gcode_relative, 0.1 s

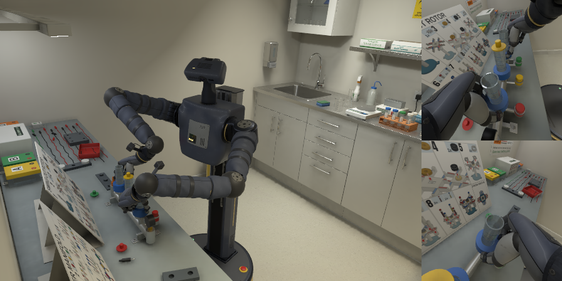R 500 -85 107, 41 0 -91, 1 -100 0, 33, tips 15 13 124, 15 78 125, 6 44 72, -10 40 63, -21 39 57. L 571 111 107, -40 -10 -91, -25 97 1, 31, tips 15 -15 124, 16 -80 125, 6 -44 70, -9 -40 62, -21 -39 56. Base. Camera 1217 929 793, -73 -57 -38, -63 78 4

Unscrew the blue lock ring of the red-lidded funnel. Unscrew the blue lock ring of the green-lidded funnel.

T1 G91 G1 X0.9 Y-1.3 Z-0.4 A0.0 B0.0 C11.0 S17.9
T1 M100 (thumb) 0.2 1.6 -0.6
T1 M100 (index) 0.2 -1.7 -0.2
T1 M100 (middle) 0.0 0.0 -0.9
T2 G91 G1 X-0.1 Y1.2 Z-0.1 A0.1 B0.1 C11.2 S16.9
T2 M100 (middle) 0.0 0.0 -1.0
T2 M100 (ring) -0.5 0.1 -1.7
